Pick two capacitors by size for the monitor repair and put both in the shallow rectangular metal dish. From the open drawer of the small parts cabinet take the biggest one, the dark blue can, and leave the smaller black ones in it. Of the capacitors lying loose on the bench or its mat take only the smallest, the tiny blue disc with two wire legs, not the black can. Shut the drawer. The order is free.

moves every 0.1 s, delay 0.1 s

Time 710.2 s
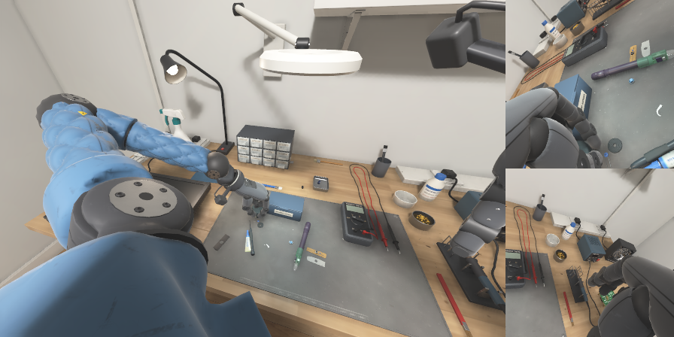C536 R564540282500600500587500548096t517487622i529606624m506607625r482607621e585497204 L504618353502600501402502480000t517464622i525441624m506456575r487459566e412533337

Lt500502501
hold
hold
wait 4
L500502498500497499500
L500505498500495499500
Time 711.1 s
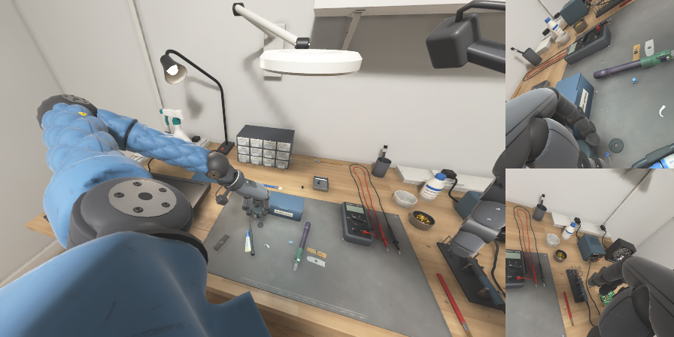C536 R564540282500600500587500548096t517487622i529606624m506607625r482607621e585497204 L504618353502600501403502478005t517469624i525438625m506456575r487460567e412534337

L500507498
L500509498
L500507499
L500504499
L500502499
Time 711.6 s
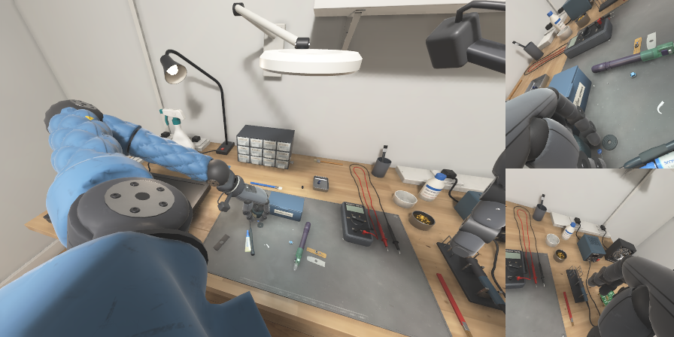C536 R564540282500600500587500548096t517487622i529606624m506607625r482607621e585497204 L504623353502600501403502474005t517469624i525438625m506456575r487460567e413536338

L499501499
L499501499
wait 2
L499500499t500496500i500501501
L499499499t500494500i500504501
hold
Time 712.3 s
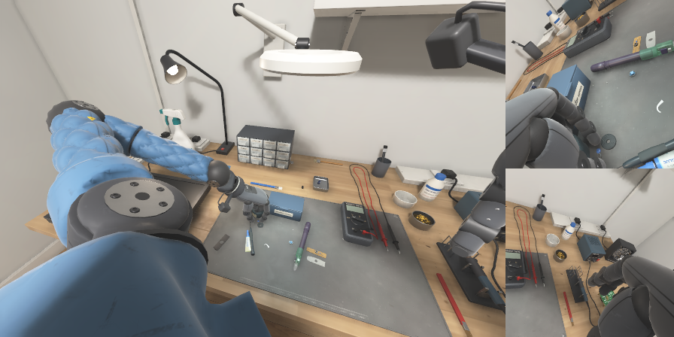C536 R564540282500600500587500548096t517487622i529606624m506607625r482607621e585497204 L504623353502600501403502474005t517469624i525438625m506456575r487460567e413537339

Lt500493499i499507499
Lt500493499i499507499
Lt500494500i499507500
Lt500494500
Lt501499499i500502499
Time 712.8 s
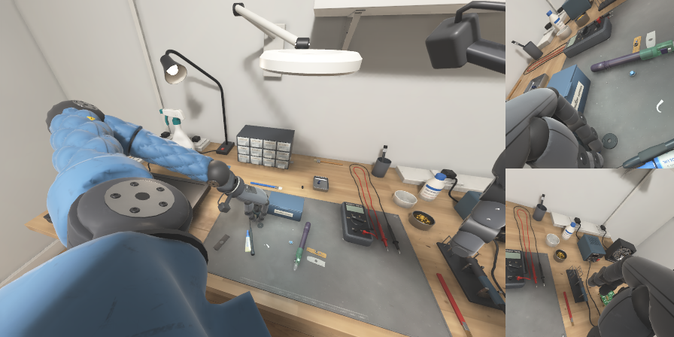C536 R564540282500600500587500548096t517487622i529606624m506607625r482607621e585497204 L504623353502600501403502474000t516462624i524447625m506456575r487460567e413537339

Lt501495498i500504498m500500499r500500499
Lt501491496i499508496m500500497r500500497
Lt501489496i499509496
Lm500500497r500500497
Lm500500497r500500497
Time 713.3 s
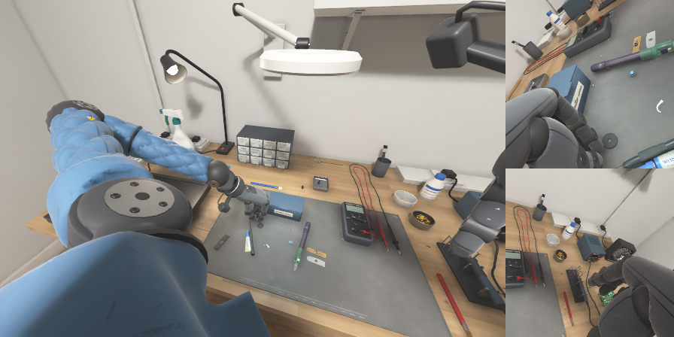C536 R564540282500600500587500548096t517487622i529606624m506607625r482607621e585497204 L504624353502600501403502474000t516461624i524448625m506456572r487460564e413537339

Lm500500497r500500497
Lm500500497r500500497
hold
Lm500500497r500499497
L500496499
L499492499500500501500
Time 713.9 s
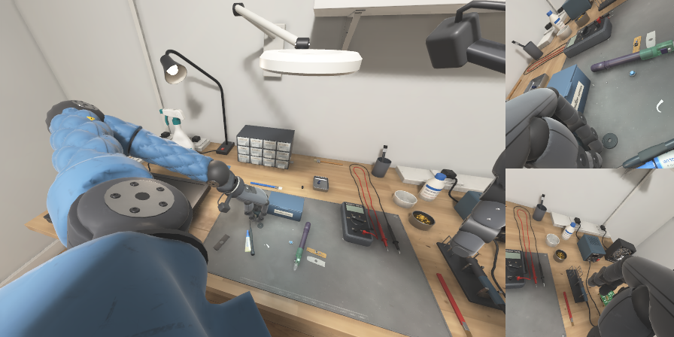C536 R564540282500600500587500548096t517487622i529606624m506607625r482607621e585497204 L504624353502600501403502474000t515461623i524448625m506456568r487460560e413537339

L499488499m500500497r500499498
L500485499
L500485498e496498496
L500487498
L500492499
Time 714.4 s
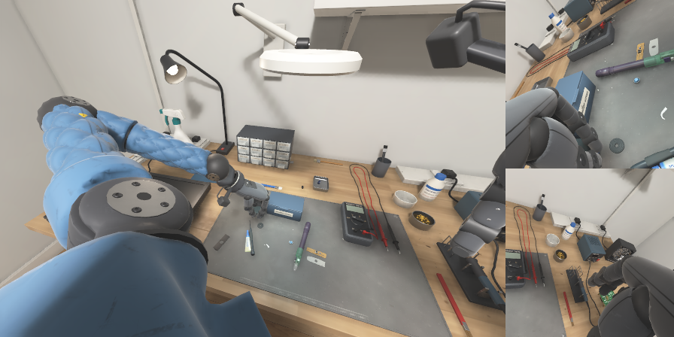C536 R564540282500600500587500548096t517487622i529606624m506607625r482607621e585497204 L504618353501600501403502474000t515461623i524447625m506456564r487458557e411534337

Lm500499500r500499500
hold
hold
L504489502
L509479505
L515474509
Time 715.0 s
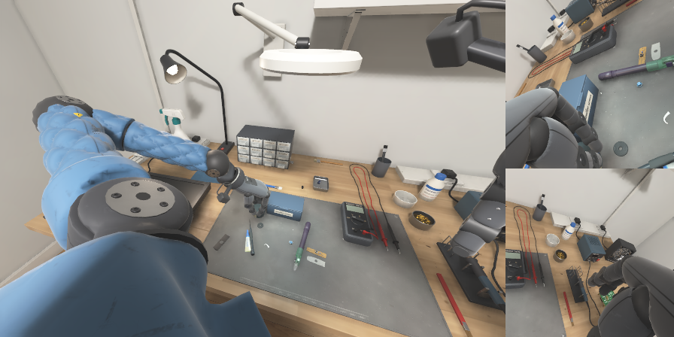C536 R564539282500600500587500548096t517487622i529606624m506607625r482607621e585496204 L505615353502600501403502474000t515461623i524447625m506455564r486457556e411534336

L521473513499499500500
L525480515500493500500
L527490516500486499500
L532495519500482499500
L536496522501481500500
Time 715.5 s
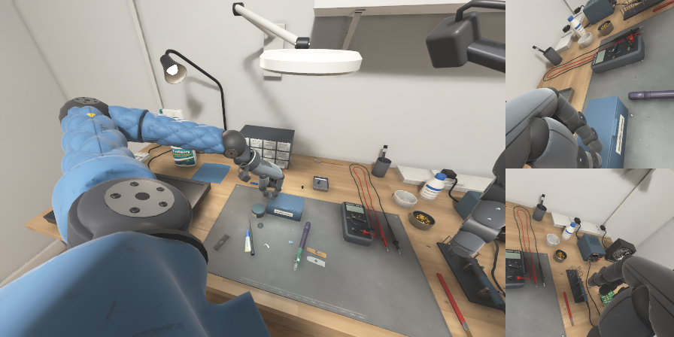C536 R564540282500600500587500548096t517487622i529606624m506607625r482607621e585496204 L516604361502600500407501464000t515461623i524447625m506455564r486457556e418537343

L538496522501481500500
L538496523501481500500
L538495523501481500500
L539495523501481499500
L538496523501481499500e551513514
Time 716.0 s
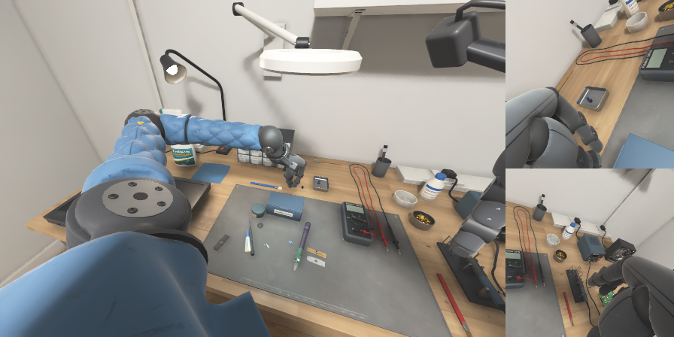C536 R563539282500600500587500548096t517487622i529606624m506607625r482607621e585496204 L537603374501600500425501434000t515461623i524447625m506455564r486457556e439547355

L538497522500481500500
L536497521501482500500
L532500519501483500500
L529505518501487500500
L527512517501492500500
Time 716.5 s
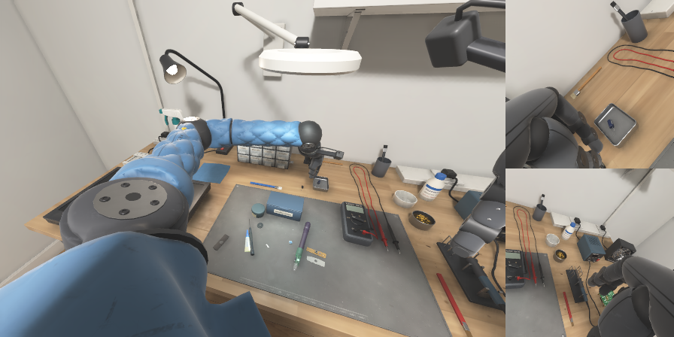C536 R563539282500600500588500548096t517487622i529606624m506607625r482607621e584496204 L557602386501600500452501412000t515461623i524447625m506455564r486457556e465553360

L524521515501496500500
L522527513
L518528511
L514526508
L508520504
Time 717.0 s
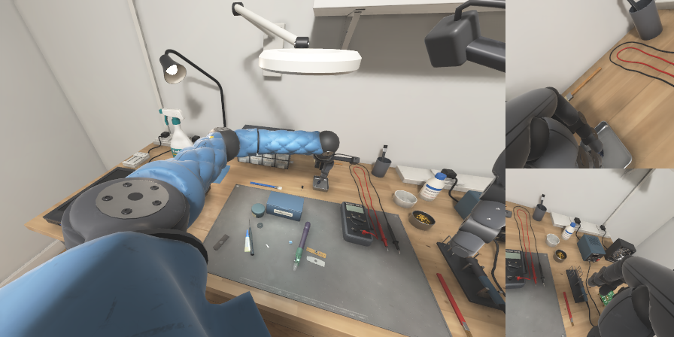C536 R563539282500600500587500548096t517487622i529606624m506607625r482607621e584496204 L570614395501600501460501408000t515461623i524447625m506455564r486457556e481559358

L502514501
L499509500
L499507499
L500504498
hold
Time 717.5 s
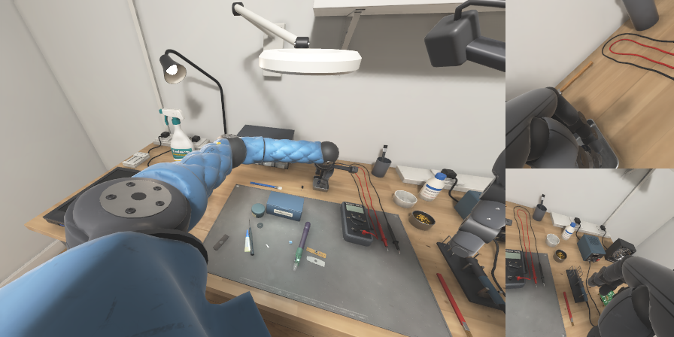C536 R563539282500600500587500548096t517487622i529606624m506607625r482607621e584496204 L572622396501600501459502409000t515461623i524447625m506455564r486457556e484563357

hold
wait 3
L499497499
hold
hold
hold
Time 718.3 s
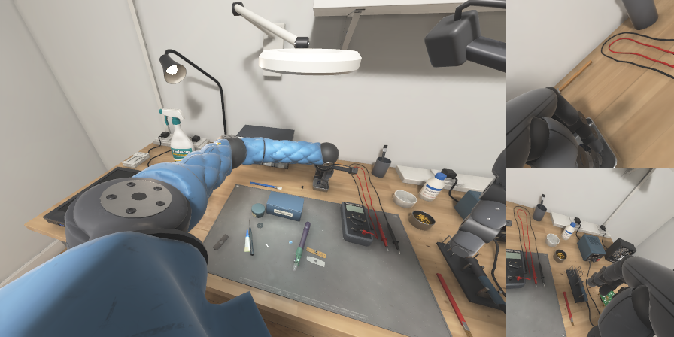C536 R563539282500600500587500548096t517487622i529606624m506607625r482607621e584496204 L572623396501600501459502409000t515461623i524447625m506455564r486457556e484563357

Lt502492497i499508496m500500501r500500501
Lt502498499i500502499m500501505r500502504
Lt502505500i501494500m500499507r500503507
Lt502507500i501492500m500500509r500501506
Lt501508501i501491501m500500507r500500506
Lt500504501i501495501r500500504
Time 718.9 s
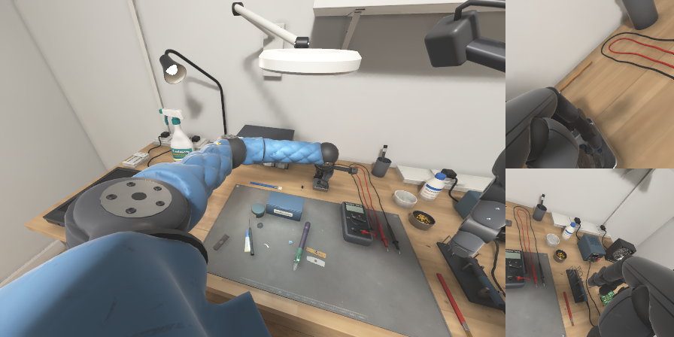C536 R563539282500600500587500548096t517487622i529606624m506607625r482607621e584496204 L572623396501600501459502409001t517466623i525442624m506456572r487459563e484563357

hold
hold
hold
hold
hold
hold
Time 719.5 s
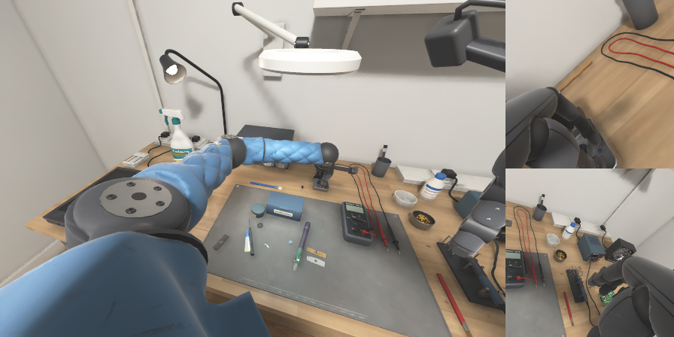C536 R563539282500600500587500548096t517487622i529606624m506607625r482607621e584496204 L572623396501600501459502409005t517468624i525438625m506456575r487460566e484563357

hold
hold
L499491499t500504500i501497500
L499483499t500506500i501494500e502490502
L499474499e501488502
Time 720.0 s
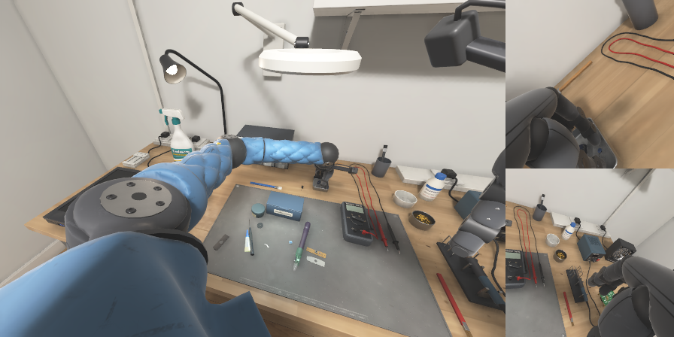C536 R563539282500600500587500548096t517487622i529606624m506607625r482607621e584496204 L572621396501600501459502409007t517470624i525437625m506456575r487460566e484561358

L499468497
L496464492
L494463485
L491465480
L490470477
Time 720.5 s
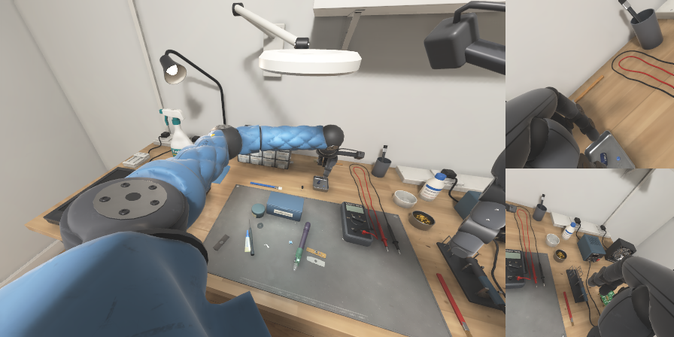C536 R563540282500600500587500548096t517487622i529606624m506607625r482607621e584496204 L571606393501600502459502409013t517474624i525432625m506456575r487460566e481556359

L491477480
L494484485
L496492492
hold
hold
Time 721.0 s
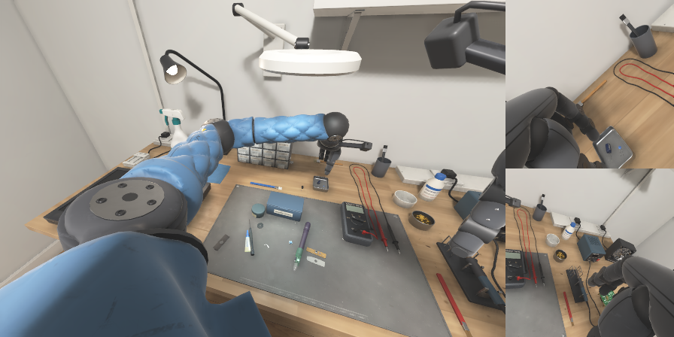C536 R563540282500600500587500548096t517487622i529606624m506607625r482607621e585496204 L567595385501600502459502409014t517474624i525432625m506456575r487460566e477553360

hold
hold
hold
hold
hold
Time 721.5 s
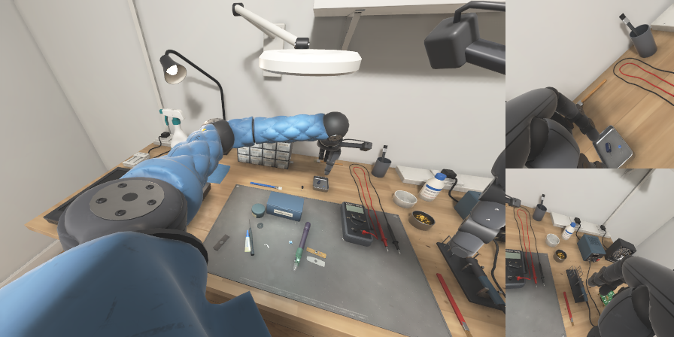C536 R563540282500600500587500548096t517487622i529606624m506607625r482607621e584496204 L567595385501600501459502409014t517474624i525432625m506456575r487460566e477553360

hold
hold
hold
hold
hold
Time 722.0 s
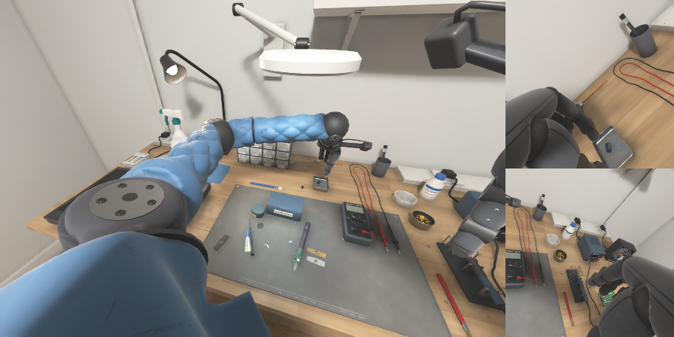C536 R563540282500600500587500548096t517487622i529606624m506607625r482607621e584496204 L567595385501600501459502409014t517474624i525432625m506456575r487460566e477553360

done
